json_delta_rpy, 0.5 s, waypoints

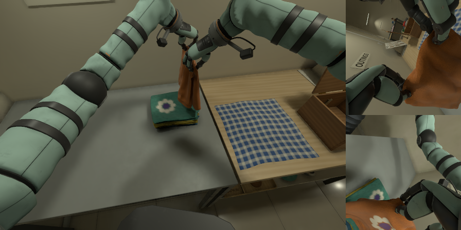R 558 3 302, 39 5 -92, -30 95 -7, 3, tips 12 33 104, 18 49 105, 1 48 105. L 678 39 301, 39 6 -92, -29 95 -6, 1, tips 13 -34 103, 17 -48 105, 4 -48 105. Base. Head 8 46. Camera 122 11 596, 62 10 -78, 14 -99 -1

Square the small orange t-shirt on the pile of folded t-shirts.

{"right": {"position": {"x": 0.0, "y": -3.1, "z": 0.5}, "rotation": {"roll": 0.1, "pitch": -0.4, "yaw": 0.0}, "grip": 0.00, "thumb": {"thumb_x": 6.0, "thumb_y": 34.1, "thumb_z": -20.3}, "index": {"index_x": -1.4, "index_y": -25.8, "index_z": -14.0}, "middle": {"middle_x": 2.3, "middle_y": -12.2, "middle_z": -6.1}}, "left": {"position": {"x": 2.1, "y": -2.0, "z": -0.7}, "grip": 0.00, "thumb": {"thumb_x": 5.0, "thumb_y": -30.5, "thumb_z": -18.3}, "index": {"index_x": -0.8, "index_y": 23.5, "index_z": -12.3}, "middle": {"middle_x": 0.2, "middle_y": 12.4, "middle_z": -6.4}}, "head": {"pan": -0.1, "tilt": 0.0}}
